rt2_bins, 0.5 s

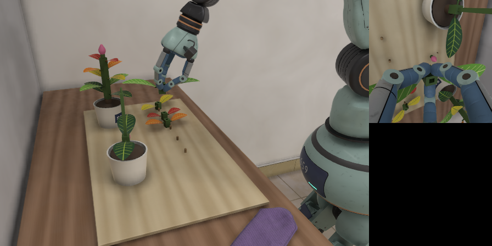R 477 -73 231, 41 4 -91, 85 -37 37, 12, tips 0 -8 147, 6 5 146, -23 12 147. Base. Camera 496 677 499, -9 -89 -45, -100 10 0

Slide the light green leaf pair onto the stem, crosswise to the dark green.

0 180 180 173 130 128 103 255 128 128 128 128 128 128 128 128 128 128 128 128
